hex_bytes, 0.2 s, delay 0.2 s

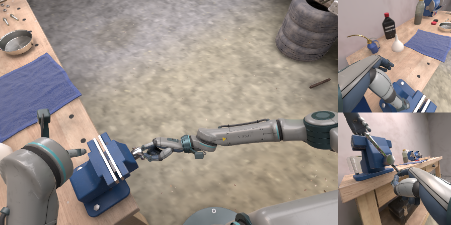R -94 730 241, -65 48 -59, -76 -41 50, 0, tips 33 78 95, 27 106 117, 5 29 74, -8 26 68, -19 29 64. L -279 491 178, 13 88 46, 96 -23 15, 93, tips 15 10 122, 21 -103 119, 4 -105 123, -13 -106 119, -28 -102 98. Camera 1570, -3 85 52, 100 3 0

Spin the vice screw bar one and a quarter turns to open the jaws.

8738E1770800800800FFF80080080080D80C801800800800800800800800800800800800800800800800000800800800800800800800800800800800800800800800
